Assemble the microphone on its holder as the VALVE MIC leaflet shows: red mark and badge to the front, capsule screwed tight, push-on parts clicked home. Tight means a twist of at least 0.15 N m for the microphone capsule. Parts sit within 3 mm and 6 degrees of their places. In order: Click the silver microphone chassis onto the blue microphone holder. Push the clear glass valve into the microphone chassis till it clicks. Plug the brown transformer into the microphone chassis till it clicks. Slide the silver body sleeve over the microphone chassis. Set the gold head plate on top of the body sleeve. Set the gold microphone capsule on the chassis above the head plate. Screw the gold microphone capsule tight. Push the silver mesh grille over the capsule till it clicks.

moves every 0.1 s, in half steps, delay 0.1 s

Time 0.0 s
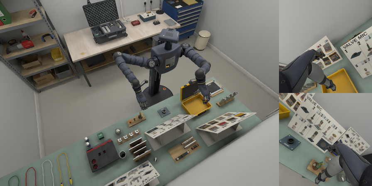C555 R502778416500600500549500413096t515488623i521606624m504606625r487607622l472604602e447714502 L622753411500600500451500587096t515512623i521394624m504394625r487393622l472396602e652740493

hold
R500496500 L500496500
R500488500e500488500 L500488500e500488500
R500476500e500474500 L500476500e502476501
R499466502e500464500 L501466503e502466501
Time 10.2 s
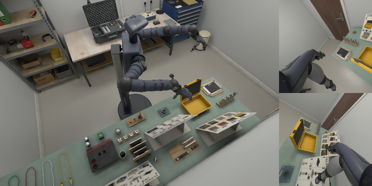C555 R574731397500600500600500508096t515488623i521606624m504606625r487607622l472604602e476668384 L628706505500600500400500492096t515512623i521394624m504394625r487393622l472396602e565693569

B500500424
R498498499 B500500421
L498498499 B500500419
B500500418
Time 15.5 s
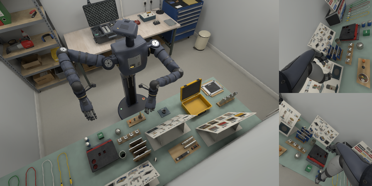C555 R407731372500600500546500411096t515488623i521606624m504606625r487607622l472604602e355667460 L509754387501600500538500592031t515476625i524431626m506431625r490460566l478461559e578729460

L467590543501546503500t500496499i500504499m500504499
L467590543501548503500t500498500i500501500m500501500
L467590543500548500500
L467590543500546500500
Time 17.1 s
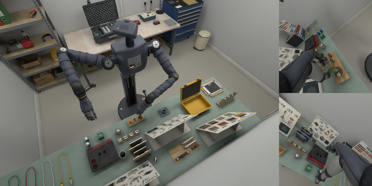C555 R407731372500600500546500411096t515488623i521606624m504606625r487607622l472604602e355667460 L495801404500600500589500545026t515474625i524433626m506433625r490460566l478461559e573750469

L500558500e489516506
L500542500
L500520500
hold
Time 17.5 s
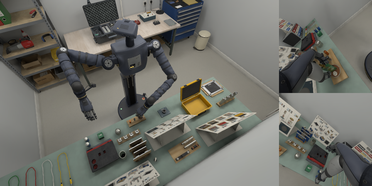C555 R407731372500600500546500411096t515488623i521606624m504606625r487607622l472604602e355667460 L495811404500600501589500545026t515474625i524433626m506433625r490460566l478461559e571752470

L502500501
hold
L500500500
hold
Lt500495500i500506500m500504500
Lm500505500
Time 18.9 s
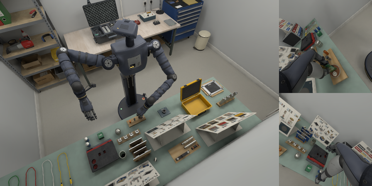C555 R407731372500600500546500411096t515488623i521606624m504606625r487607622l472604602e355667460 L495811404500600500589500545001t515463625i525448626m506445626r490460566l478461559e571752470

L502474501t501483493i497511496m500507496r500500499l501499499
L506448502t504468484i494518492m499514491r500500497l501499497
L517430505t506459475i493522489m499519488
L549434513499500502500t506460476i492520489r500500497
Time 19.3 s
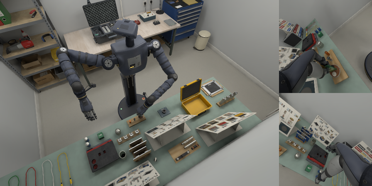C555 R407731372500600500546500411096t515488623i521606624m504606625r487607622l472604602e355667460 L496803405500600500589500545000t515461624i525450626m505447625r490460564l479460557e575749470

L580450522t507460476i492521489m500519488r500500497l500500498
L595462526498500504500i492522489l500500498
L600470526r500500497l500500498
L603484527499500502500t507461477i492523488r500500497l500499498
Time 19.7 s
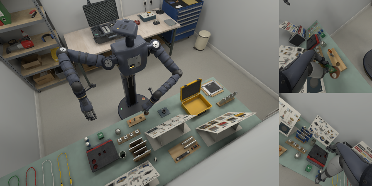C555 R407731372500600500546500411096t515488623i521606624m504606625r487607622l472604602e355667460 L513792409498600499589502545000t514460624i524450626m506447625r490460561l479460555e589743481

L602494527499500502500e551476564
L601504528500500504500i492522489r500499497l500499498e544480566
L603508527e536484565
L603514527499500502500e529488562
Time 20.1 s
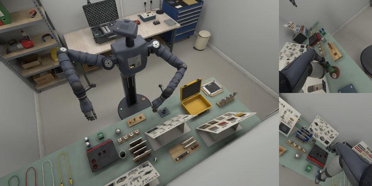C555 R407731372500600500546500411096t515488623i521606624m504606625r487607622l472604602e355668460 L536792415496600498589505545000t514460624i524451625m506447625r490459558l478459553e599739496

L598518525499500502500t508460476r499499499l500499499e521490554
L580518522499500502500e514494540
L559514515e508496527
L531508508r500498499e504498512
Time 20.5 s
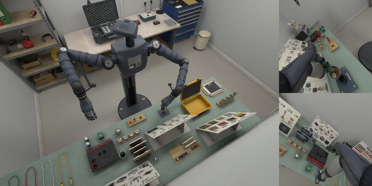C555 R407731372500600500546500411096t515488623i521606624m504606625r487607622l472604602e355668460 L555795420494600497589507545000t514460624i524451625m506447625r490458556l478458551e602738505

L507502503500500500500e501498503
L500500500
L500498500
hold
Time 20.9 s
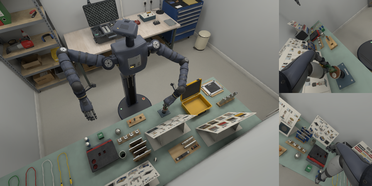C555 R407731372500600500546500411096t515488623i521606624m504606625r487607622l472604602e355667460 L558796421494600497589507545000t514460624i524451625m506447625r490457556l478458551e602738506

hold
L498506499502494501500
L498514499502486501500
L497520501502482501500
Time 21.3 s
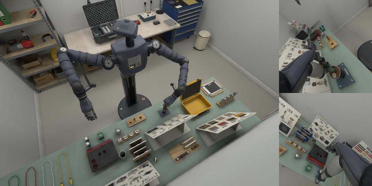C555 R407731372500600500546500411096t515488623i521606624m504606625r487607622l472604602e355667460 L557797421494600497587507548000t514460624i524451625m506447625r490457556l478458551e602738506

L497518501502482501500
L497516501502482501500t509460476
L497516501500484500500
L497510501500490500500
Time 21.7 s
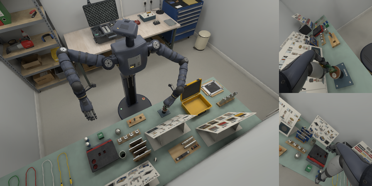C555 R407731372500600500546500411096t515488623i521606624m504606625r487607622l472604602e355667460 L557801421493600498580506560000t514460624i524451625m506447625r490457556l478458551e602740509

hold
hold
hold
hold
L500502500501500498500
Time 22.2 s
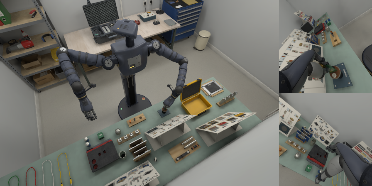C555 R407731372500600500546500411096t515488623i521606624m504606625r487607622l472604602e355667460 L557802421494600498578506562000t514460624i524451625m506447625r490457556l478458551e602740509

L501504498
L501506498
L500508500
L499508502
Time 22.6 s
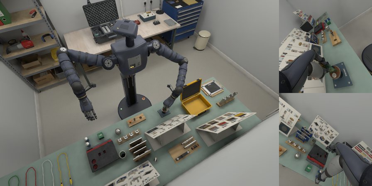C555 R407731372500600500546500411096t515488623i521606624m504606625r487607622l472604602e355667460 L557804421494600498578506562000t514460624i524451625m506447625r490457556l478458551e602740508

L499508502t510460476
hold
L500500500
hold
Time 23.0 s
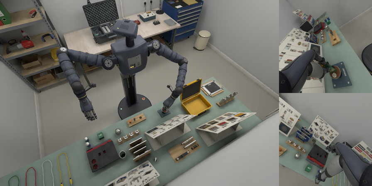C555 R407731372500600500546500411096t515488623i521606624m504606625r487607622l472604602e355667460 L557805421494600498578506562000t515460624i524451625m506447625r490457556l478458551e601741508

hold
L500506500
L500514500
L499520502
L500518500
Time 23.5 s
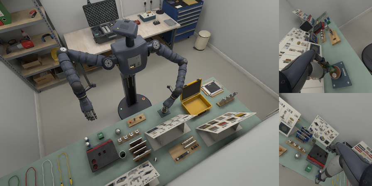C555 R407731372500600500546500411096t515488623i521606624m504606625r487607622l472604602e355667460 L557807421494600498578506562000t515460624i524451625m506447625r490457556l478458551e601742508

L499522502
L501528503
L503528503t506460476m498519489
L503526503
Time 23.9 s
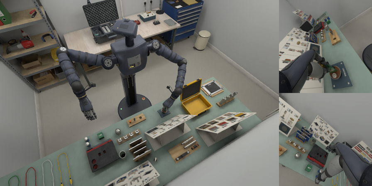C555 R407731372500600500546500411096t515488623i521606624m504606625r487607622l472604602e355667460 L556808421494600497578506562000t514460624i524451625m507447624r490457556l478458551e600743508

hold
hold
L503516503
L503508503
L502500501
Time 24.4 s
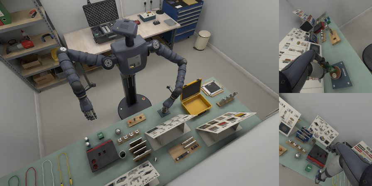C555 R407731372500600500546500411096t515488623i521606624m504606625r487607622l472604602e355667460 L557808421494600497578506562000t514460624i524451625m507447624r490457556l478458551e600742508

L502492501
hold
L500492500
hold
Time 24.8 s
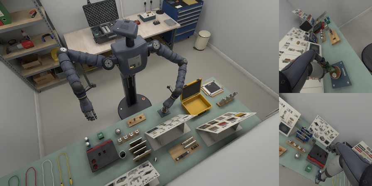C555 R407731371500600500546500411096t515488623i521606624m504606625r487607622l472604602e355668460 L557808421494600499578505562000t514460624i524450626m507447625r490457556l478458551e601742508

hold
Lt505468484i494516492m498515491
Lt501489496i498506498m499505497
Lt500501500i500499500m500499500
Lt500502500i499498501m501498500
Lt500503500i500496501m501497500
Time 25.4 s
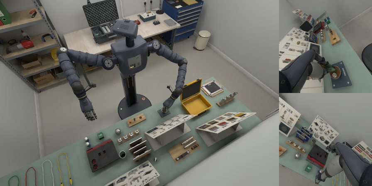C555 R407731372500600500546500411096t515488623i521606624m504606625r487607622l472604602e355667460 L557807421494600498578506562001t514463624i525449626m507445625r490457556l478458551e601742508

L501500503t500503500i500495501m500496500
Lt501511500i500487500m500489500r500502504l501502503
Li499489499m499490500r500501503l500501503
Lt501507500i499488499r500502507l501502505
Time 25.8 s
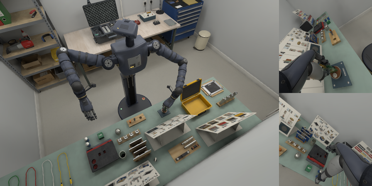C555 R407731372500600500546500411096t515488623i521606624m504606625r487607622l472604602e355667460 L557807421494600498578506562019t515471624i524439626m507436625r490458558l478459553e601742508

Li499494499r500501504l500501503
Li500497500m500499500
Lr500500502l500500502
L500498500r500500502
L500484500r500500502
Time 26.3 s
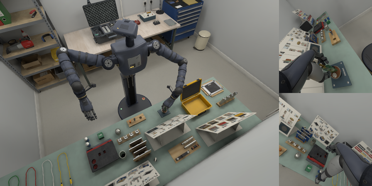C555 R407731372500600500546500411096t515488623i521606624m504606625r487607622l472604602e355667460 L557807421494600498578506562026t515474624i524433626m506433625r490459563l478460557e601742508

L500468500r500500502l500500502
L500450500e513474499
L498440499l501500501
L500442500r500501501
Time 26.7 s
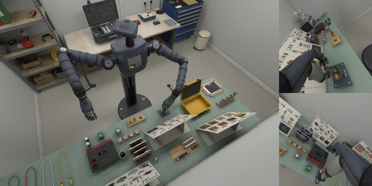C555 R407731372500600500546500411096t515488623i521606624m504606625r487607622l472604602e355667460 L557798421494600498578506562026t515474624i524433626m506433625r490459565l478460559e603737509

L500452500
L500472500
L500490500l500501500
hold
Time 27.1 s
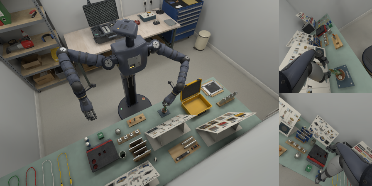C555 R407731372500600500546500411096t515488623i521606624m504606625r487607622l472604602e355667460 L557790421494600498578506562026t515474624i524433626m506433625r490460566l479460559e604735509

hold
L486486497502494501500t500502500i500498500m500498500
L468476489504488502500
L443488481504478502500
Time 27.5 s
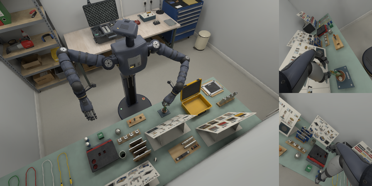C555 R407731372500600500546500411096t515488623i521606624m504606625r487607622l472604602e355667460 L554787420494600499575505566029t515475624i524431626m506431625r490460566l479461559e604734508

L422508474506470502500
L410522472505468504500
L410528472505466504500
L411530474505466504500
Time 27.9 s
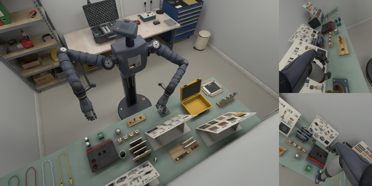C555 R407731372500600500546500411096t515488623i521606624m504606625r487607622l472604602e355667460 L535791414491600502557503582030t515476624i524431626m506431625r490460566l479461559e599741498

L411530474505466504500
L412530472503466503500
L412530472503466503500
L412530472502466505500
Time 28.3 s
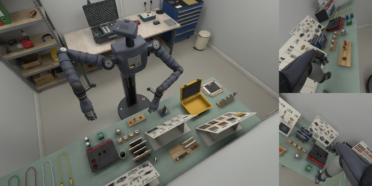C555 R407731372500600500546500411096t515488623i521606624m504606625r487607622l472604602e355667460 L515798408488599503535502594030t515476624i524431626m506431625r490460566l479461559e585754488

L412530472502466505500e418552462
L411530474502466505500e413546464
L413530475502466505500
L413532475502466505500
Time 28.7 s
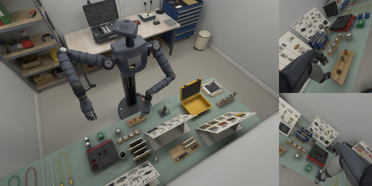C555 R407731372500600500546500411096t515488623i521606624m504606625r487607622l472604602e355667460 L498804403483599501513501599030t515476624i524431626m506431625r490460566l479461559e571762482

L417532475502468505500
L434530482500474504500
L457526489499482502500
L478516495499492502500
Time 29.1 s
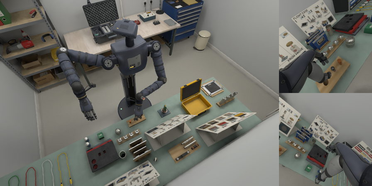C555 R407731372500600500546500411096t515488623i521606624m504606625r487607622l472604602e355667460 L481811397480598499490499599030t515476624i524431626m506431625r490460566l479461559e548770478

hold
hold
hold
hold
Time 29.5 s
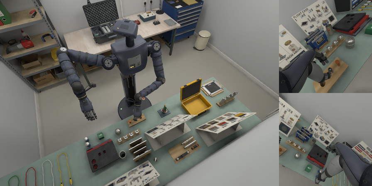C555 R407731372500600500546500411096t515488623i521606624m504606625r487607622l472604602e355667460 L480812397479598498489500599030t515476624i524431626m506431625r490460566l479461559e547771478

L501522498
L502544496e497504503
L501548498e494504504
L501540498498498499500e493506506
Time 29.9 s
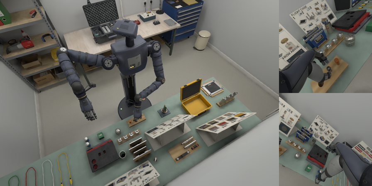C555 R407731372500600500546500411096t515488623i521606624m504606625r487607622l472604602e355667460 L480819397479598498489499599030t515476624i524431626m506431625r490460566l479461559e546771478

L500524500
L500506500500500500500
L500498500
hold
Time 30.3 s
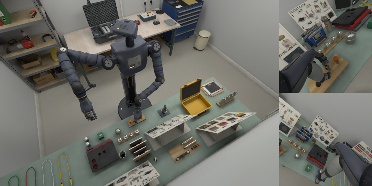C555 R407731372500600500546500411096t515488623i521606624m504606625r487607622l472604602e355668460 L480822397479598498488500599030t515476624i524431626m506431625r490460566l479461559e546772479

hold
Lt500495500i500505500m500504500
Lt500494500i500506500m500510500
Li500506500m500505500
Lt500495500i500506500m500505500
Lt500496500i500505500m500503500
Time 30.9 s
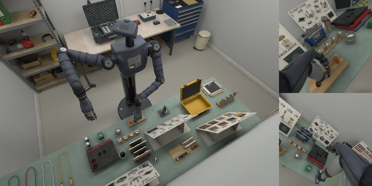C555 R407731372500600500546500411096t515488623i521606624m504606625r487607622l472604602e355668460 L480822397479598498488500599018t515470624i524437626m506438625r490460566l479461559e546772479

Lt500496500
Lt501488496i499507497m500505497r500499499l500500499
Lt502477491i498512495m499510495r500500497l501500498
L500498500t503477491m499510495l501500497
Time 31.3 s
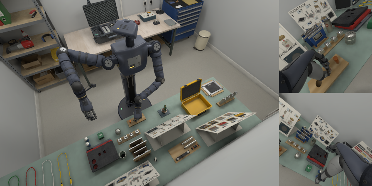C555 R407731372500600500546500411096t515488623i521606624m504606625r487607622l472604602e355668460 L480822397479598498488500599012t515467624i524440625m507441625r490460566l479461559e546772479

L500488500t503480492r500500497
L502472501t503481493i497512496r500500497l501500497
L517454507500498500500t503482493r500500497
L536442513500494500500t502482494m500509496r500500497l500500498
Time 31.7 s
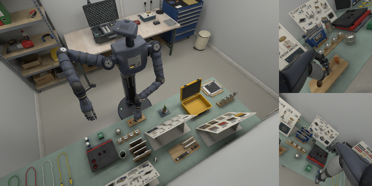C555 R407731372500600500546500411096t515488623i521606624m504606625r487607622l472604602e355668460 L481818397479598498488500599010t515466624i524440625m506441625r490460562l479461556e548771479

L562442523500490500500t502483494i498511496r500500497l500500498
L584448532500486500500t502484495m500508497l500499498e565494531
L593454536500484500500t502485495i498510497m500507497r500499497e570490535
L592454534502484501500l500499499
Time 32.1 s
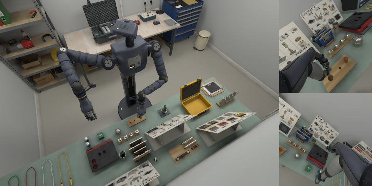C555 R407731372500600500546500411096t515488623i521606624m504606625r487607622l472604602e355668460 L495805402480598495479501598010t515466624i524440625m506441625r491460559l479461553e561770485

L592454534503484499500t502486495i498509497m500506497l500499499
L591456535501484498500t502487496m499506498r499499499
L591456535500484500500t502488496i499508497m499505498l500499499
L594454534502484501500r499499499l500499499e561474542
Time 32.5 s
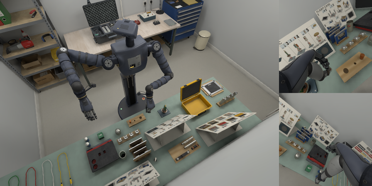C555 R407731372500600500546500411096t515488623i521606624m504606625r487607622l472604602e355668460 L516795410481598493468501595011t515467624i524440626m506441625r490459557l479459552e574767495

L594454534502484501500m500505498r500498499e561468540
L592454534500484500500e557466545
L592454534501484498500t502486496i498509497
L592454534501484498500
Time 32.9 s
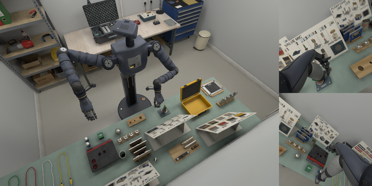C555 R407731372500600500546500411096t515488623i521606624m504606625r487607622l472604602e355667460 L536785417481598491456500590011t515467624i525441625m506441625r490457556l478459551e587760505

L591460535500484500500
L593472536500484500500
L592506534500484500500
L585542531500486500500t502488496i498508497e525468575
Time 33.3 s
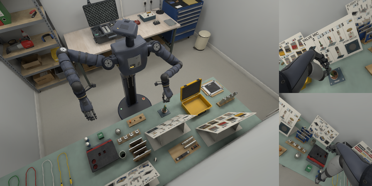C555 R407731372500600500546500411096t515488623i521606624m504606625r487607622l472604602e355668460 L557778425483598488445501584011t515466624i524441625m506441625r490457556l478459551e595752519

L576566527500486500500e514476566
L561576521501488498500
L522580505501492498500
L485578489500494500500t502487496
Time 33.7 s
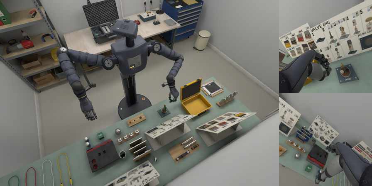C555 R407731372500600500546500411096t515488623i521606624m504606625r487607622l472604602e355668460 L572793430484598487438500578011t515467624i524441625m506441625r490457556l478459551e596750530

L465564479i498509497
L465544481t502486495
L479522489
L493506497
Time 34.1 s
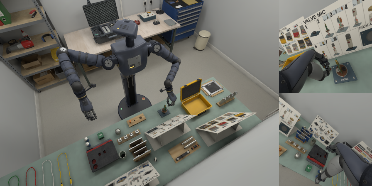C555 R407731372500600500546500411096t515488623i521606624m504606625r487607622l472604602e355668460 L565805426484598487436500577011t515467624i524441625m506441625r490457556l478459551e590758526

hold
Lt503484495i498510497m500506497
Lm500507497
Li498511496
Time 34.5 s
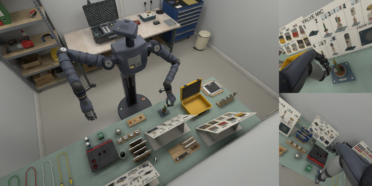C555 R407731372500600500546500411096t515488623i521606624m504606625r487607622l472604602e355668460 L565805426484598487436500577010t515466624i524440626m506441625r490457556l478459551e590758526

Lm500506497
Lt502485495i498510496
L498502499t502486496i498509497m500505498
L490508494501500498500
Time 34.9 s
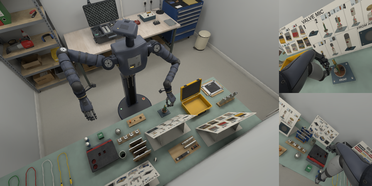C555 R407731372500600500546500411096t515488623i521606624m504606625r487607622l472604602e355668460 L565805426484598487436500577010t515467624i524441625m506442625r490457556l478459551e590759526

L480516490500500496500
L477518486498500495500
L480518490500500496500t502487496
L491514496t502488496i498508497m500504498
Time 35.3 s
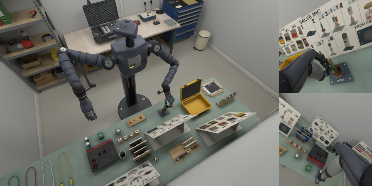C555 R407731372500600500546500411096t515488623i521606624m504606625r487607622l472604602e355668460 L561808424487598486436503577011t515467624i525441626m506441625r490457556l478459551e586763523

L498510499t502489497
L500510500
L500510500
hold
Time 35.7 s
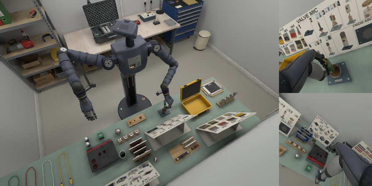C555 R407731372500600500546500411096t515488623i521606624m504606625r487607622l472604602e355668460 L560811423488598486436503577011t515467624i524441625m507441625r490457556l478459551e585763523

Lt502488496
hold
hold
L501512503t502485496i498509497m499505498
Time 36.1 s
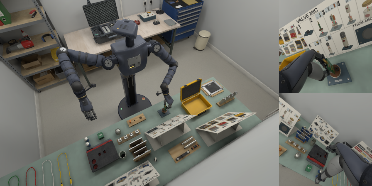C555 R407731372500600500546500411096t515488623i521606624m504606625r487607622l472604602e355668460 L560811423488598486436503577011t516467624i524441625m507441625r490457556l478459551e585763523

L499518502t502483494i497510496m499506497
L499522502t502482494i497511496m499507497
L499526502e498502499
L499526502t502480492m500509496
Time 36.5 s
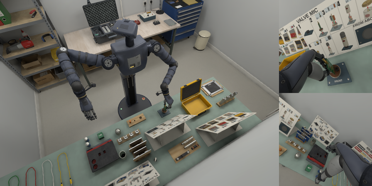C555 R407731372500600500546500411096t515488623i521606624m504606625r487607622l472604602e355668460 L560811423488598485436504577010t515466624i523441625m506441624r490457556l478459551e585763523

Lt503478492i498512496m500510496
L501526503
Lt503476491i498513495m500511495
L499524502
